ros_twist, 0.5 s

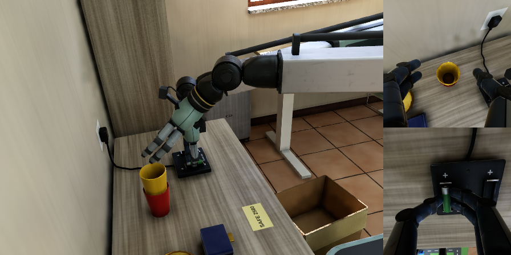R 725 -282 42, 2 0 -100, -1 -100 0, 10, tips 0 -15 145, 12 12 146, -12 12 146. L 830 -128 227, 68 -23 -69, -36 -93 -5, 89, tips 0 54 146, 12 -52 147, -12 -53 147. Camera 839 504 621, -13 -86 -50, -97 20 -9

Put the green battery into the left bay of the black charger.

right_twist: {linear: {x: 0.001, y: -0.001, z: -0.001}, angular: {x: 0.00, y: 0.00, z: 0.00}}
right_gripper: {position: 0.018}
right_thumb: {thumb_x: 0.000, thumb_y: -0.016, thumb_z: 0.003}
right_index: {index_x: 0.000, index_y: 0.015, index_z: 0.003}
right_middle: {middle_x: 0.000, middle_y: 0.013, middle_z: 0.002}
left_twist: {linear: {x: 0.000, y: 0.000, z: 0.000}, angular: {x: 0.00, y: 0.00, z: 0.00}}
left_gripper: {position: 0.090}
left_thumb: {thumb_x: 0.000, thumb_y: 0.000, thumb_z: 0.000}
left_index: {index_x: 0.000, index_y: 0.000, index_z: 0.000}
left_middle: {middle_x: 0.000, middle_y: 0.000, middle_z: 0.000}
